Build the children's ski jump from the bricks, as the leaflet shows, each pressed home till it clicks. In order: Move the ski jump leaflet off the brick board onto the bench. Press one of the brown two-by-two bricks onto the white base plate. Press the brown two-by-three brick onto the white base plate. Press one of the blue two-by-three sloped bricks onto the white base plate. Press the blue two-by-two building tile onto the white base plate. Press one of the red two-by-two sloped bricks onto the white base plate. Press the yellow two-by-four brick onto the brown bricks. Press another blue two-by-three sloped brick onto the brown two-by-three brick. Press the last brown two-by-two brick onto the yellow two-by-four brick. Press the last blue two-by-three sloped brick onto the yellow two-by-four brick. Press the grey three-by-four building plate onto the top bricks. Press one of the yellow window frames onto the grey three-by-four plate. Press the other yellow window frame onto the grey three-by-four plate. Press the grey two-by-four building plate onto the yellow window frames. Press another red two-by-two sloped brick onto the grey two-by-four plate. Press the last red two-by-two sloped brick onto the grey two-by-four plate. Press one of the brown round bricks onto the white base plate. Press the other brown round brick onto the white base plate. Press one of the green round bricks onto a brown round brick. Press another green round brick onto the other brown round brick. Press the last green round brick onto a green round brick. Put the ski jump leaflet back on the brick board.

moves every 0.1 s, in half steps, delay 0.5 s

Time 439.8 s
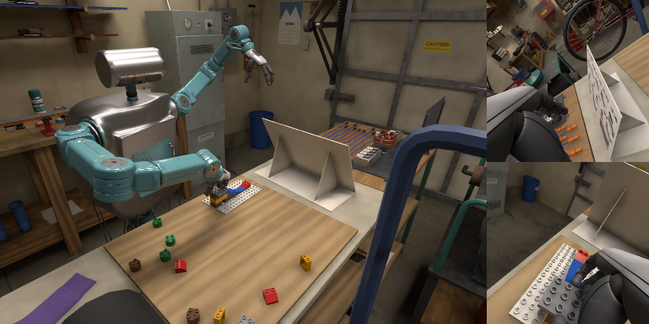C526 R473639478477596518566502575032t517516608i516581610m506545563e420580400 L516556580500600500412500548096t515512623i521394624m504394625e454555627

R501486499t501511498i502489498
Rt501509499i501491499
R503498497t501507499i501494499m500500501
R503500497i500495500
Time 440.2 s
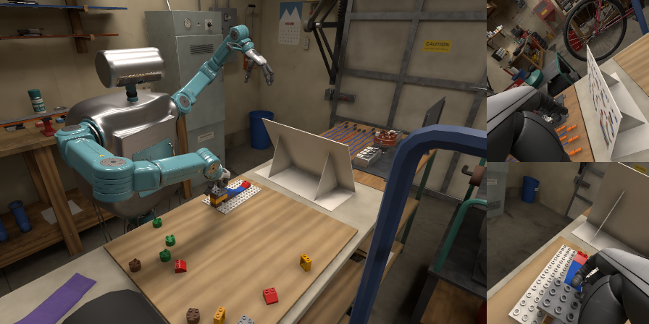C526 R473637479478596518566501575031t516515609i515579610m506543570e419580400 L516556580500600500412500548096t515512623i521394624m504394625e454555627

R503502497t500504500i500495500
R504502499t499498500i500498500
R504500499t500500499i501494498m500500498
R504500499t500501500i500498500m500501500
